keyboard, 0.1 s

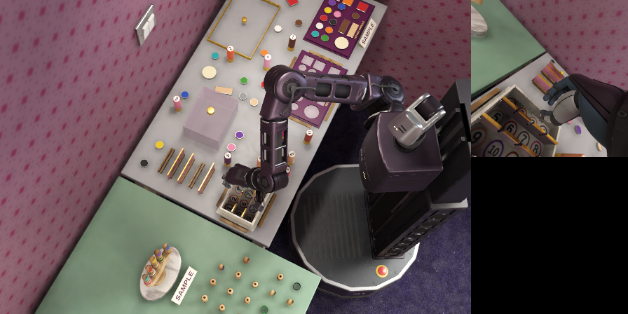R 24 1722 559, -6 100 5, -92 -7 39, 17, tips 12 24 104, 19 54 105, 5 54 105, -8 34 55, -18 33 50. Base. Camera 1801, 1 94 35, 100 -2 0

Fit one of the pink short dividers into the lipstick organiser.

> a17 f1 w9 k1 e1 l1
